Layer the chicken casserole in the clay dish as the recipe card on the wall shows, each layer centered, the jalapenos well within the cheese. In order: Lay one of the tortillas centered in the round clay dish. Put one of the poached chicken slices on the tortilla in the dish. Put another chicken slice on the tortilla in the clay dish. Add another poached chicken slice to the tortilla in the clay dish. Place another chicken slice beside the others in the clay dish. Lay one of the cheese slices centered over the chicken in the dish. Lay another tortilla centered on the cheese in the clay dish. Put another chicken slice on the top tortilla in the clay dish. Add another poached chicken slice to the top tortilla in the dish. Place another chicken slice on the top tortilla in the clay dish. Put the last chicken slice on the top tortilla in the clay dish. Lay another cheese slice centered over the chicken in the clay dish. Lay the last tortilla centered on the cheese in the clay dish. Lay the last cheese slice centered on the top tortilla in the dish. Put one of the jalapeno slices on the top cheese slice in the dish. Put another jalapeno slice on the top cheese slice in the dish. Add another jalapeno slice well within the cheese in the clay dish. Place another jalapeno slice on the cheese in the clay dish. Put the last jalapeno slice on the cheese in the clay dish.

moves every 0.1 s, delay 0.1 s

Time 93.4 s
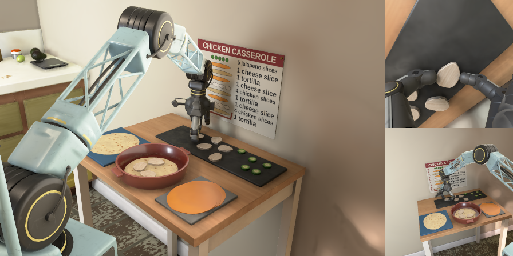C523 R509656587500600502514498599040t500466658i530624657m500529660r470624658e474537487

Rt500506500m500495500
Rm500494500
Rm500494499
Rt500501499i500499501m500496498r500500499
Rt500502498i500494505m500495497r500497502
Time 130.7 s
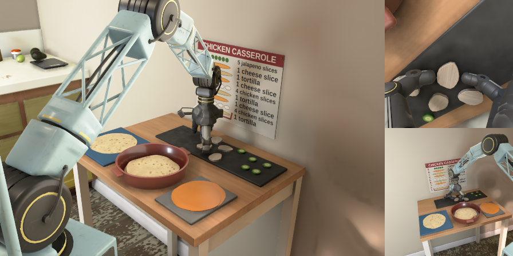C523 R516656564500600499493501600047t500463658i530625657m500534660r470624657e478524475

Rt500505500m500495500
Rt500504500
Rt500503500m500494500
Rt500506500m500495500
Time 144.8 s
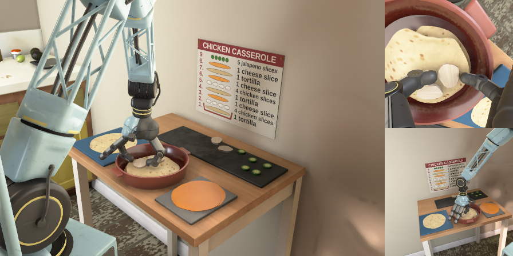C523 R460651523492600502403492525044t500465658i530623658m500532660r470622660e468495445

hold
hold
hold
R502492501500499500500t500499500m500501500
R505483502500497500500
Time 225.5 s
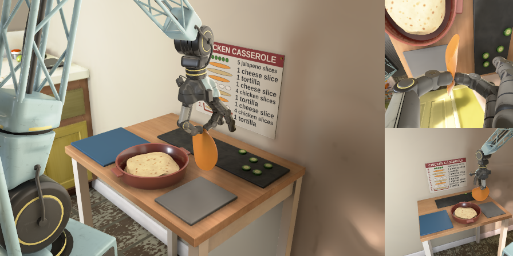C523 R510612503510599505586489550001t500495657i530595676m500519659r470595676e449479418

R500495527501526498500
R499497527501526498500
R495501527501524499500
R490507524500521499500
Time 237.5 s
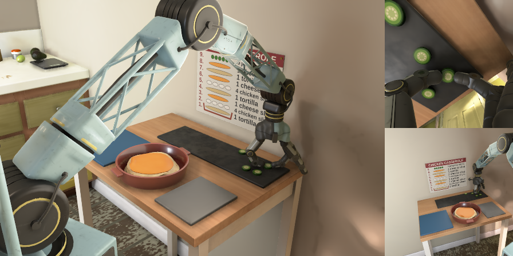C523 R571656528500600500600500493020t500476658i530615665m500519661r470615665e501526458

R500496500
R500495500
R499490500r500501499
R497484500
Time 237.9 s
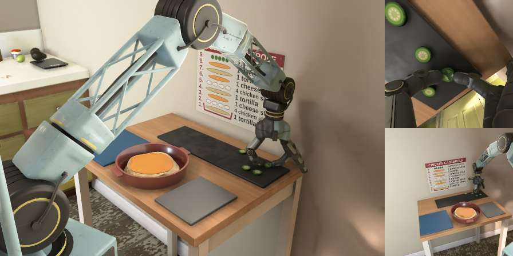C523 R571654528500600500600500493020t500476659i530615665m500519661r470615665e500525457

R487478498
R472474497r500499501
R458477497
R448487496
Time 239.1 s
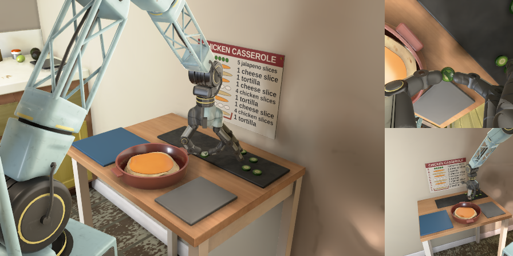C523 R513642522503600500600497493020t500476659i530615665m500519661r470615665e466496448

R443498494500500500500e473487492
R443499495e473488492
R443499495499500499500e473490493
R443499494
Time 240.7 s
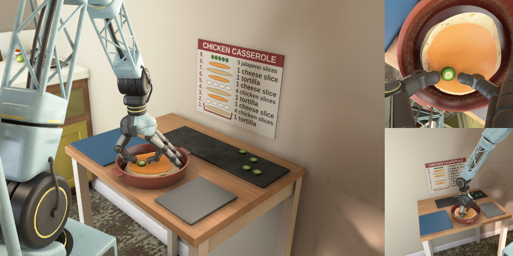C523 R463648518505600500600495493031t500472657i530620661m500526660r470624657e443489446

Ri500505496
Ri500503497
hold
Ri500502498
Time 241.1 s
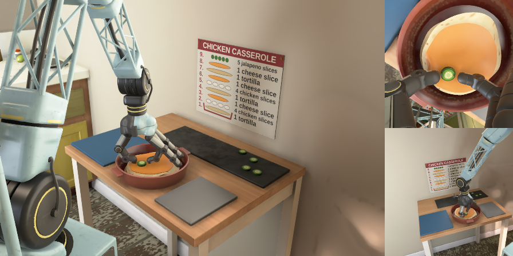C523 R463648518505600500600495493032t500471658i530623659m500526660r470624657e443489446

hold
R501495500t500496500m500504500
R503487500500501500500
R516484500500508500500
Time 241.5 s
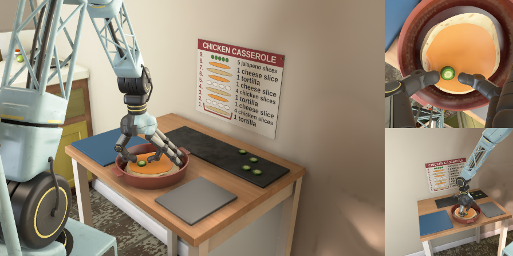C523 R463646518505600500600495493035t500470658i530623659m500528660r470624657e443488445

R535488502500517501500
R549495504500523501500
R555501504500526501500
R556504504500527501500
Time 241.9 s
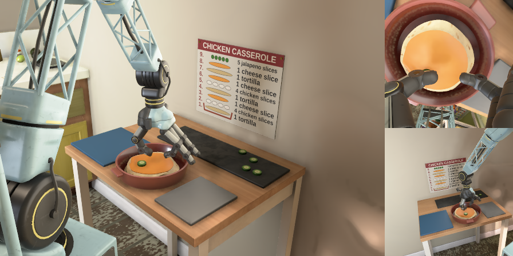C523 R480642519504600499594496466039t500468658i530623659m500530660r470624657e446488444

R556505504501527501500
R556505504501527500500
R556504504501527500500
R556504504501527500500e524516514
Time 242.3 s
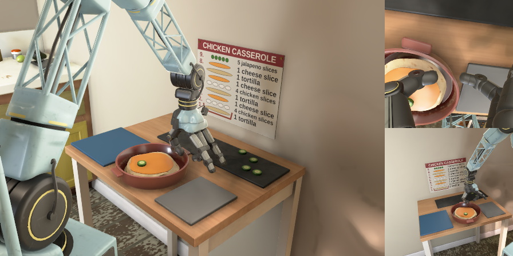C523 R501644520502600498576498435039t500468658i530623659m500530660r470624657e455494451

R557505504501527500500e525517514
R556505504501527500500e524519515
R556505504501527500500
R555506503501526500500
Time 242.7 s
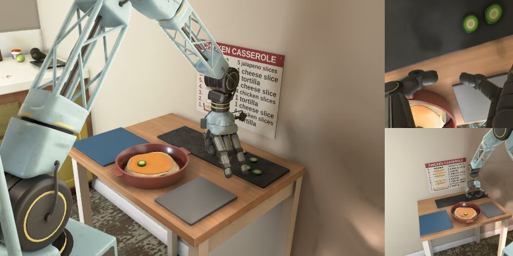C523 R529646522500600499538499407039t500468658i530623659m500530660r470624657e465502458

R553508503501525500500
R542511503501520499500
R525513502501512499500
R511509501501505499500
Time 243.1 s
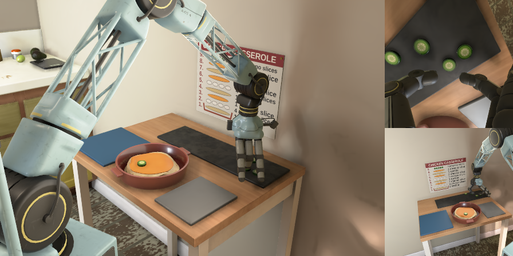C523 R549650523499600500505500400039t500468658i530623659m500530660r470624657e475512464

R504503500
R500500499500500499500
hold
R499500500500500500500
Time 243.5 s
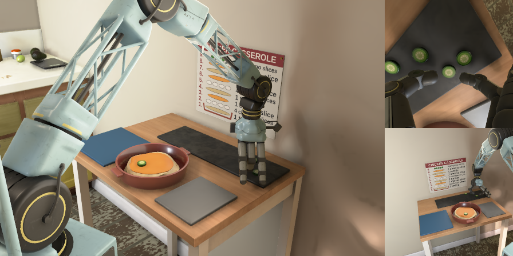C523 R551652523500600500502500400039t500468658i530623659m500530660r470624657e477514466

R500502500
R500504500
R500505500
R500505499
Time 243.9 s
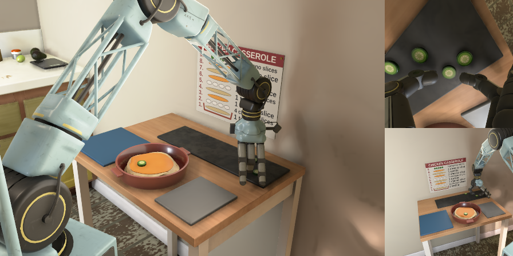C523 R551653523500600500502500400039t500468658i530623659m500530660r470624657e477514466

R500506499
R500506500
R500504500
R500503500
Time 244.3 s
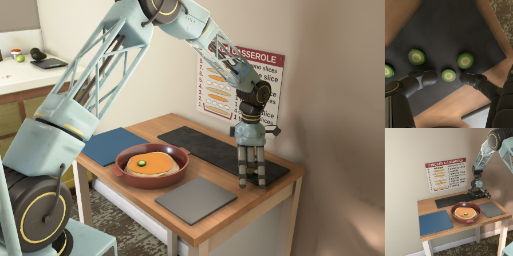C523 R551656523500600500502500400039t500468658i530623659m500530660r470624657e478516467

R500502500
R500502500
R500500500m500501501
hold
hold
Rm500501501
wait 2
R500500500
Rt500502500i500502498m500499501
Rt500506500m500496500
R500500500m500495500
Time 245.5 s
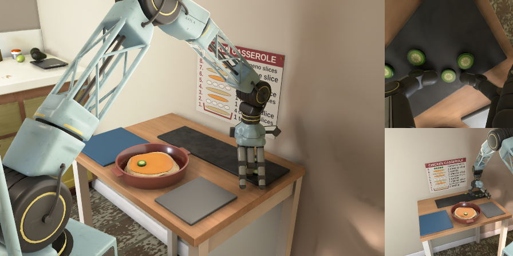C523 R551656523500600500502500400039t500468658i530623659m500530660r470624657e478516467

Rm500495500
Rt500503500m500495500
Rm500495500
Rt500503500m500495500
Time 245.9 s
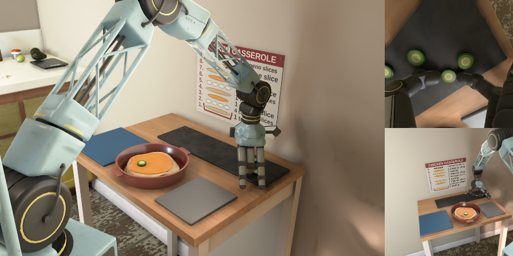C523 R551656523500600500502500400027t500473658i530622659m500524660r470624657e478516467

Rt500503500m500495500
Rt500504500m500495500
Rt500504500m500495500
R500500500t500505500m500494500
Rt500501499i500502498m500497499r500499501
Rt500502498i500499500m500496498r500498503
Ri500499501r500497503
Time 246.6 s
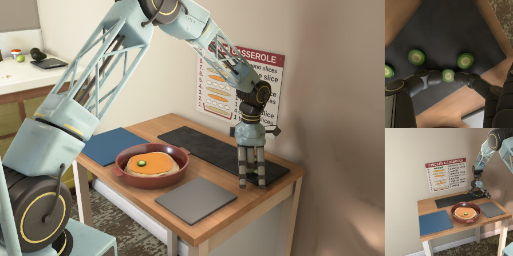C523 R551656523500600500502500400021t500476659i530622659m500520661r470624657e478516467

Ri500499501r500494505
Rr500493505
Rr500494505
Rr500496503
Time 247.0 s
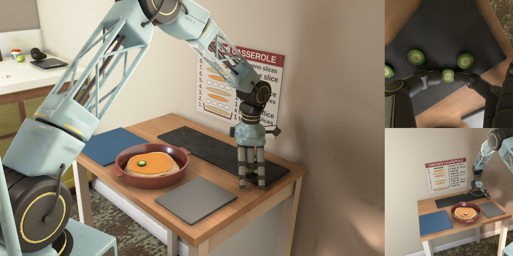C523 R551656523500600500502500400020t500476658i530619662m500519661r470619662e478516467

R500500500i500499500
R500499500r500498501
R500498500
R500497500i500496503
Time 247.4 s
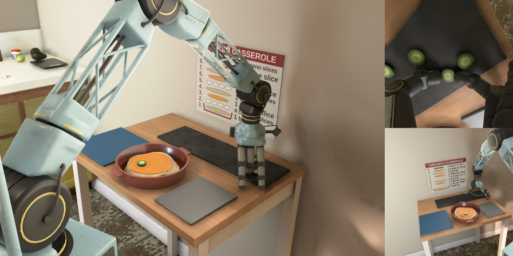C523 R551655523500600500502500400020t500476658i530618663m500519661r470614665e478516467

R500496500
R500494500
R499488500
R495483500
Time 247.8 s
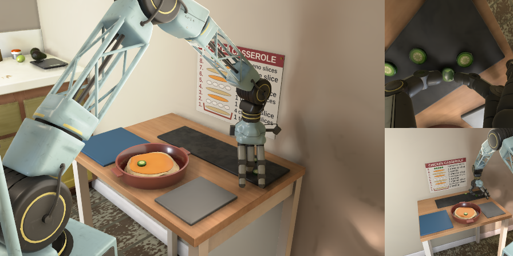C523 R551654523500600500502500400020t500476658i530614665m500519661r470614665e477515466

R484477501
R470475502499500500500
R457480503
R449489503499500500500
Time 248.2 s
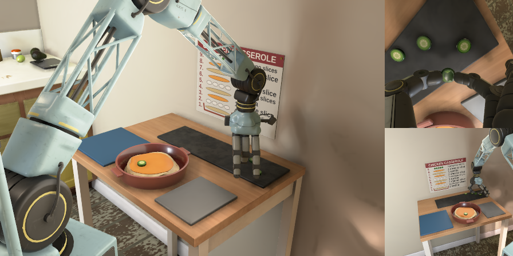C523 R544645524500600500502500400020t500476658i530614666m500519661r470614665e471508463

R446496503498500500500
R446498504
R446499504498500501500
R446499503
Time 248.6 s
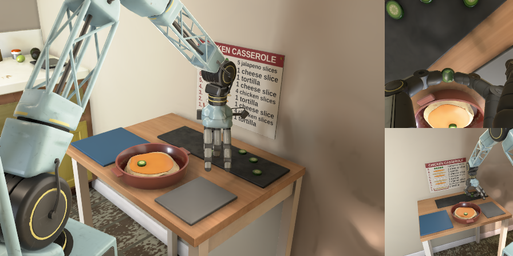C523 R521642525501600499502499400020t500476658i530614666m500519660r470614665e456501461

R446499503
R446498504498500500500
R446499504e477492494
R447501504
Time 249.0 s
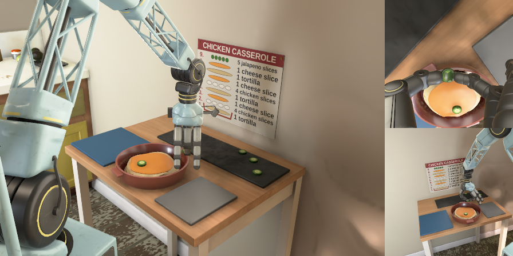C523 R497641527501600497501497400020t500476658i530614666m500519660r470614665e444496458

R455506502499500501500
R463511502
R478515502
R490514501
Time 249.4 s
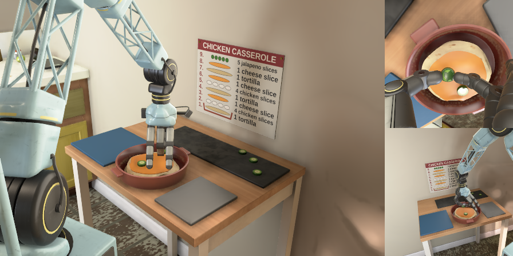C523 R477643528500600495501495400020t500476658i530614666m500519660r470614665e436495457

R497509500t500501500i500503498m500499499r500503498
Rt500497500i500507494m500504499r500507495
Rt500495500i500510492m500507500r500509493
Rm500507500r500508494
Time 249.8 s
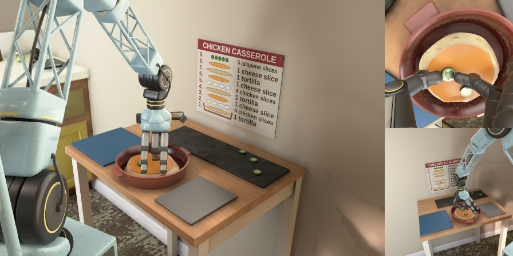C523 R474647528500600495501495400021t500476658i530617664m500520660r470617663e435496460

hold
hold
hold
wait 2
R503493499t500498500m500503500
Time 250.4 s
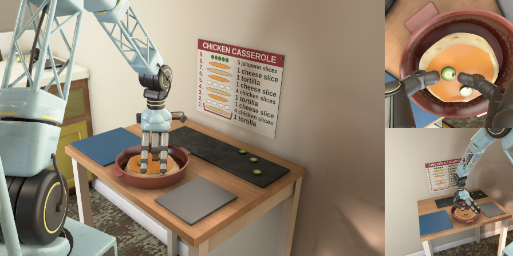C523 R474647528500600495501495400032t500471658i530625657m500526660r470625657e435496459

R509486498t500497500
R524485496
R540489494
R550496494501500500500
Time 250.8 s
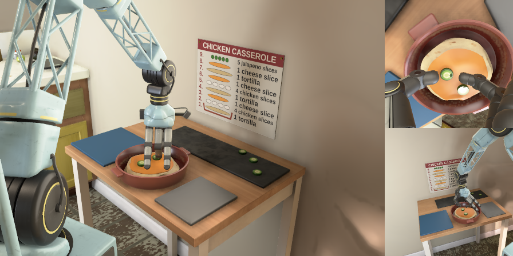C523 R479643527500600495501495400036t500469658i530625657m500529660r470625657e437495457

R554502492
R554505492501500500500
R554505493
R554504492501500500500
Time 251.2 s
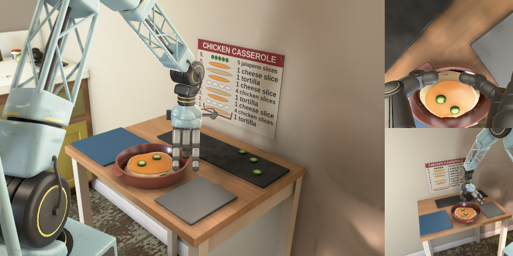C523 R502643524500600496502496400037t500469658i530625657m500529660r470625657e447497459

R554504492501500499500
R554504492502500499500e531511501
R553505492e533512501
R555505492
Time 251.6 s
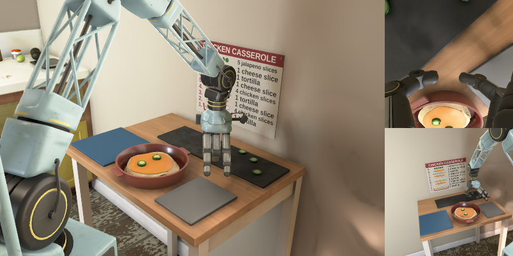C523 R526645521500600498502498400037t500469658i530625657m500529660r470625657e460502461

R554505493501500499500
R551507493502500499500
R547509493
R533512495501500500500
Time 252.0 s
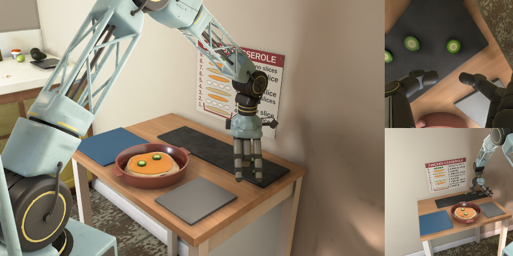C523 R549647518500600499502499400037t500469658i530625657m500529660r470625657e474509462

R517512497
R506506499
hold
R500500500
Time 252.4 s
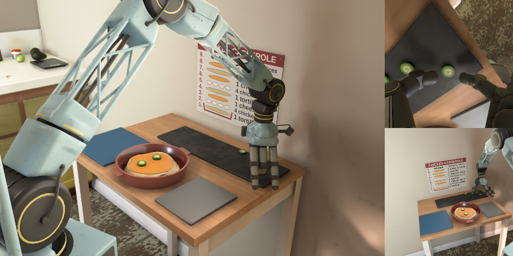C523 R559652516499600500502500400037t500469658i530625657m500529660r470625657e482515463

hold
hold
R500502500
R500504501
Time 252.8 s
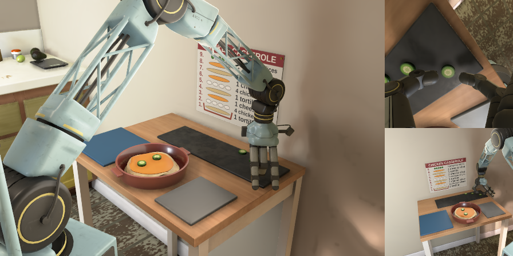C523 R559652516500600500502500400037t500469658i530625657m500529660r470625657e481515463

R501506501
R501506500
R500505500
R500505500
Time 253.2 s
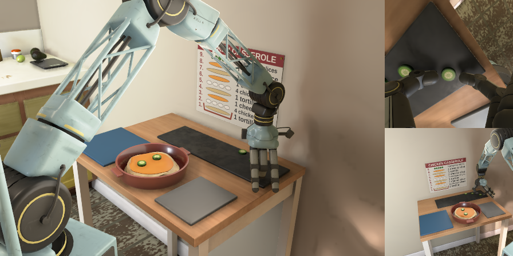C523 R560654516500600500502500400037t500469658i530625657m500529660r470625657e482516464

R500504500
R500503500
R500502500
R500503500
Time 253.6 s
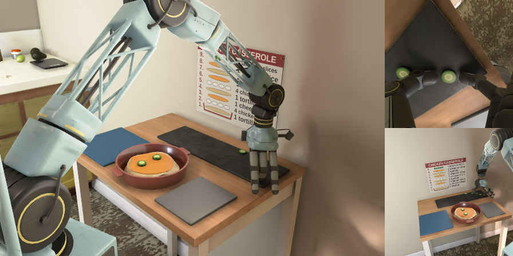C523 R560656516500600500502500400037t500469658i530625657m500529660r470625657e483517465

hold
R500500500
Rm500501501
Rm500501501
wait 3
R499500500
R499499500t500502500m500499501
Rt500506500m500496500
Rm500495500
